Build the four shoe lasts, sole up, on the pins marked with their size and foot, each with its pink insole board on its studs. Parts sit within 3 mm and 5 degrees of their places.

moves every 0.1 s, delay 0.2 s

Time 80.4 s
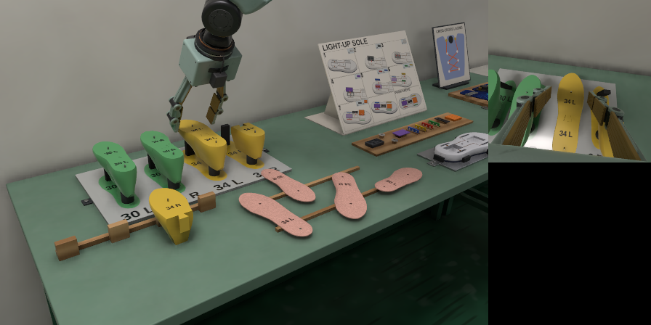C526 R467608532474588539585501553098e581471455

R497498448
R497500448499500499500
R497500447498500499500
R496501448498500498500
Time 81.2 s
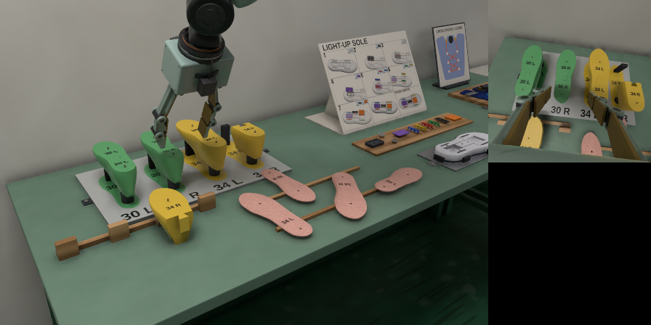C526 R464601490477590538585500553099e581463433

R497503449
R496504451
R496510455
R497516460
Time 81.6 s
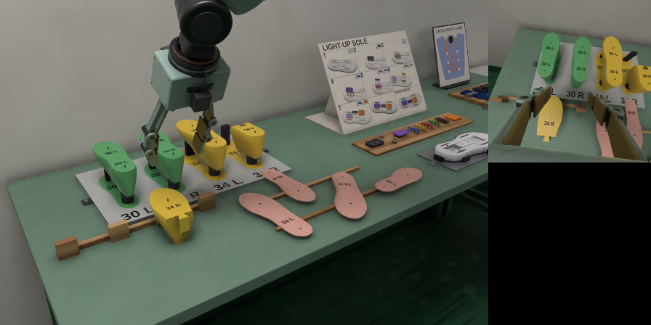C526 R463601471477590538585500553099e580462421

R499521472
R500521483
R500514494
hold
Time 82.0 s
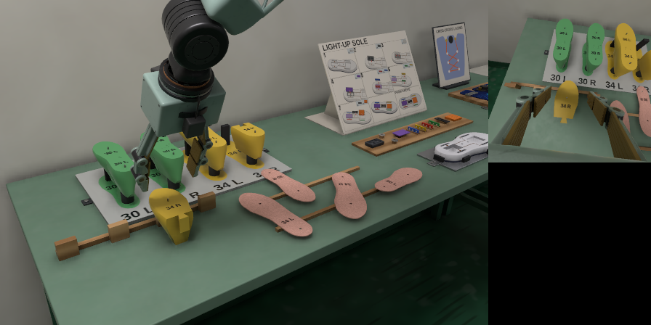C526 R461607451477590538585499552099e577464412

R500500500
hold
R500502500
R500509501
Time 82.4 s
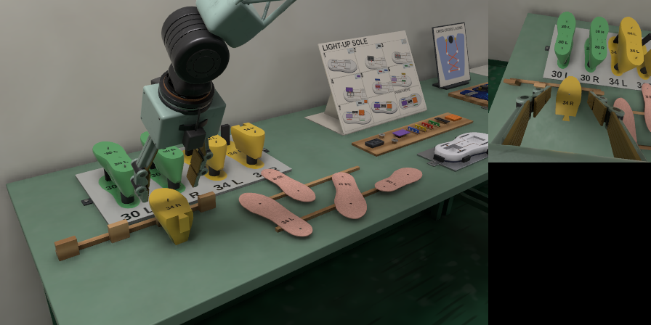C526 R461611450477590537585500553099e575465411

R499519501500499501500
R499525501
R500524500
R500520500
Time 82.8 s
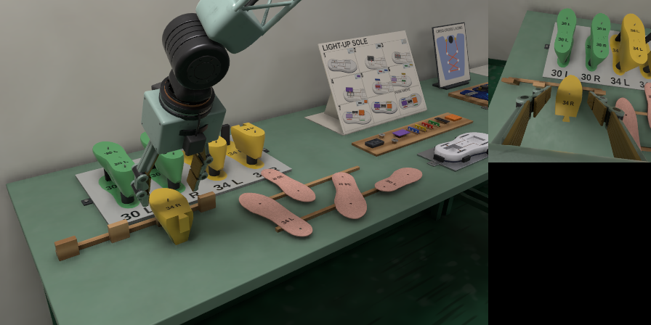C526 R461615450477590537585500553099e574467412

R500517500
R500508500
hold
hold
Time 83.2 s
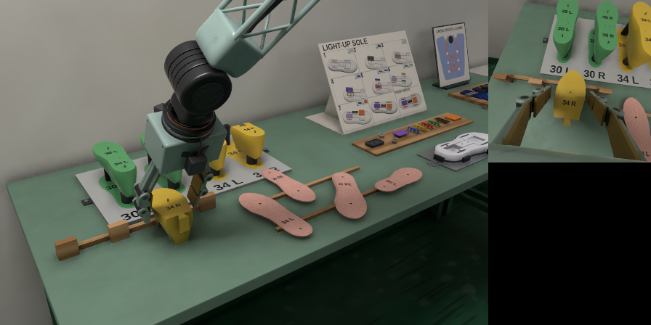C526 R461624450476590537585501553099e570471412

R500500500500500500460
R500500500500500500460
R500500499500500500460
R500500500500500500460
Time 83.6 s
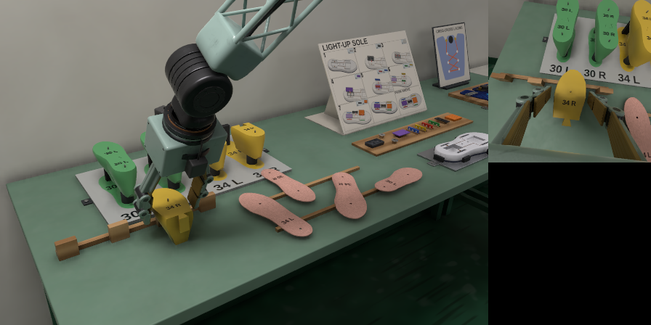C526 R461625450476590537585501553099e570471412

R500500500500500500460
R500500500500500500490
R500500500500500499490
R500500500500500499490
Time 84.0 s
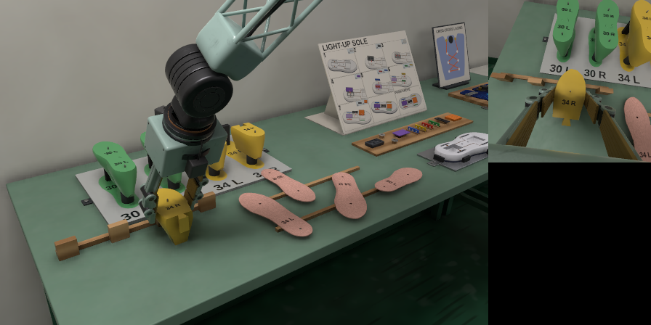C526 R461625450476590537585501553076e570471412

R500500500500500500500
hold
hold
hold
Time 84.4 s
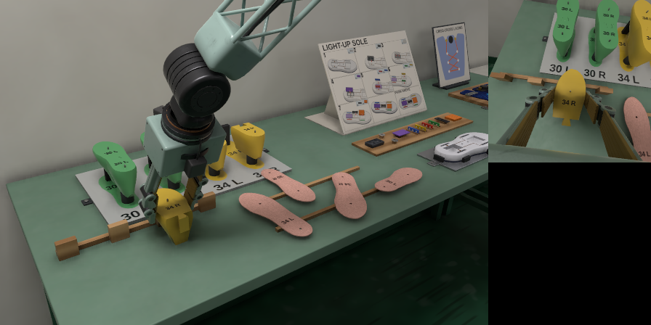C526 R461625450477590537585500553076e570472412

hold
R500484501
R501468503
R504455513
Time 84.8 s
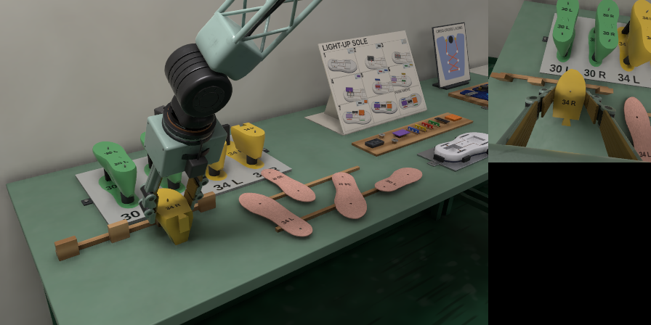C526 R461625450476590537585500553076e570471412

R507456525499500499500
R511464539499500498500
R513473547499501499500
R513484553499501499500
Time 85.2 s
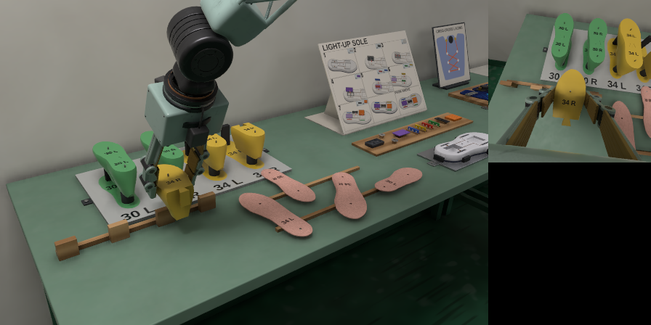C526 R461611453476590537584500554076e577464415

R514488554
R515490555500501499500
R515491554
R515491554
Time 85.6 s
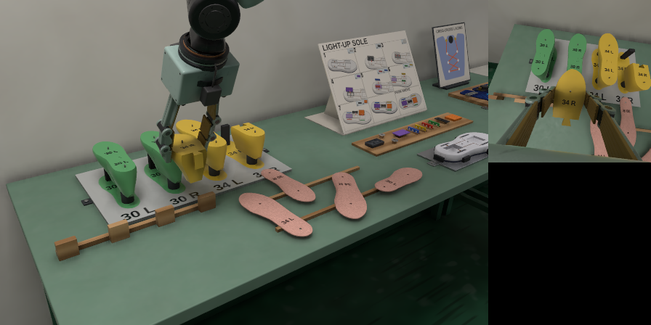C526 R468601476478591534585500553076e584459426

R515491553
R515491554
R515491554
R515491554
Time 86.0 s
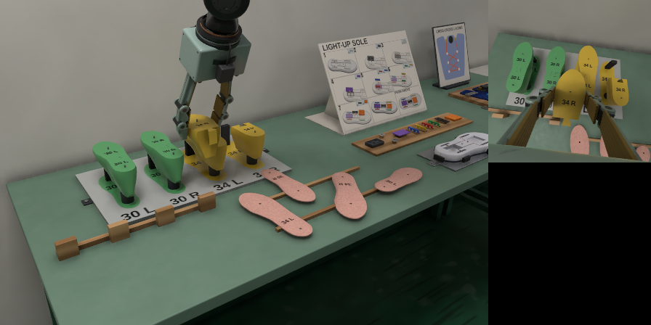C526 R474598496479592534585500553076e588458438

R514491554501501501500
R514492554
R515493553502500502500
R515496551
